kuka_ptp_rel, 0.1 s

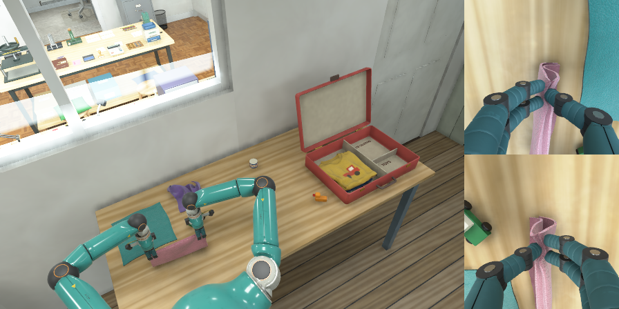R joints 123 64 -89 109 -77 80 75, 479 -135 109, 1 -1 -100, -100 8 -1, 1, tips 0 -8 145, 12 10 146, -12 11 146. L joints 123 55 -88 103 -78 81 68, 493 88 104, 1 0 -100, 100 -7 1, 0, tips 0 12 145, 12 -4 147, -12 -4 147. Torso joints 394. Base. Camera -380 29 1334, 68 -29 -67, -46 -88 -9

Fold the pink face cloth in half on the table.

R: PTP_REL {A1 -0.51, A2 0.24, A3 -0.23, A4 1.45, A5 -0.75, A6 -0.66, A7 1.12}
R: GRIP(0.0)
L: PTP_REL {A1 -0.51, A2 0.29, A3 -0.25, A4 1.53, A5 -0.72, A6 -0.68, A7 1.13}
